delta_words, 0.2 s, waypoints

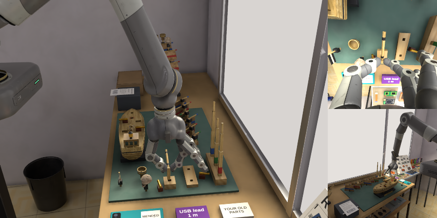R -5 586 816, 3 100 0, 100 -3 8, 3, tips 0 -15 175, 30 100 174, 0 11 177, -30 106 171. Base. Camera 668, -1 43 90, 100 3 0

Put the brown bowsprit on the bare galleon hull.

R left 4 up 23 away 13 tipaway 0 close 3t500519492i500494503m500471484r500495503
